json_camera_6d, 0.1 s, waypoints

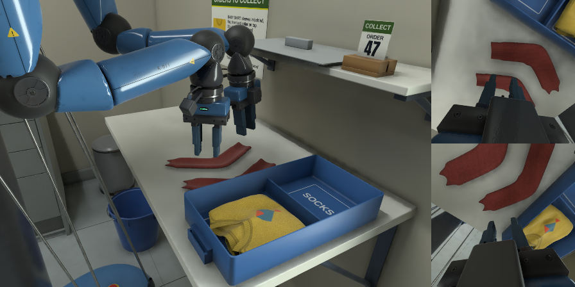R -19 14 692, 0 90 44, 98 9 -18, 33. L 81 -44 805, 13 87 48, -67 43 -61, 30. Base. Camera 1257, 1 -90 -44
{"right": {"position": [-0.019, 0.014, 0.692], "rotation": [0.200, -0.427, 0.882, 0.980, 0.090, -0.178], "gripper": 0.033}, "left": {"position": [0.081, -0.044, 0.805], "rotation": [0.736, 0.244, -0.631, -0.665, 0.435, -0.607], "gripper": 0.030}, "base": [0.000, 0.000, 0.000]}

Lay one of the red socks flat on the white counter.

{"right": {"position": [-0.039, 0.005, 0.710], "rotation": [0.057, -0.443, 0.895, 0.998, 0.032, -0.047], "gripper": 0.029}, "left": {"position": [0.099, -0.037, 0.799], "rotation": [0.765, 0.219, -0.605, -0.629, 0.452, -0.632], "gripper": 0.030}, "base": [0.000, 0.000, 0.000]}
